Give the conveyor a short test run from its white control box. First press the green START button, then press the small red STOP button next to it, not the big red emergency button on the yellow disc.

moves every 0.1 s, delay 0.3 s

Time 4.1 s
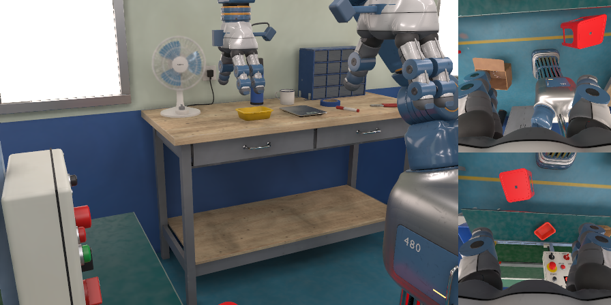C517 R504531481500600500539500408115t500428616i515570617m485570617e573481517 L551521393500600500461500592114t500572616i515429617m485429617e626475407

hold
Rt500505503i500497501m500497501
Rt500527508i499485506m500485506
Rt500552506i498469508m500469508
Rt500570492i497459506m500459506
Rt500559485i498467503m500467503
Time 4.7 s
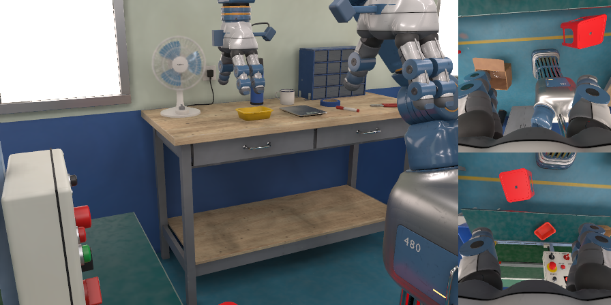C517 R504531481500600500539500408115t500431617i515569618m485569618e573481517 L551521393500600500461500592114t500572616i515429617m485429617e626475407

hold
Rt500518489
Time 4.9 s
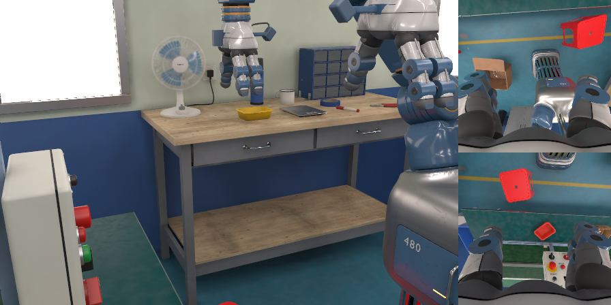C517 R504531481500600500539500408073t500459624i514554624m485554624e573481517 L551521393500600500461500592114t500572616i515429617m485429617e627475407

Rt500507495i500492498m500492498
Rt500502499i501490493m500491494
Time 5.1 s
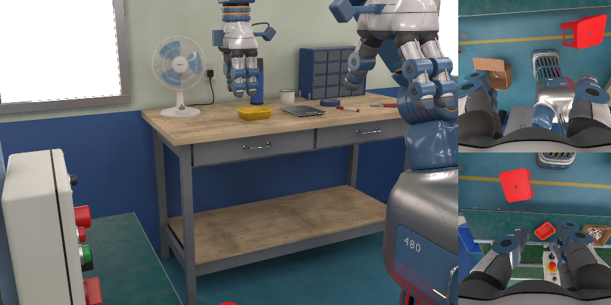C517 R504531481500600500539500408015t500496616i513534626m485534626e573481517 L551521393500600500461500592114t500572616i515429617m485429617e627475407

Rt500496503i502496484m500496483
Rt500493505i502501475m500501474
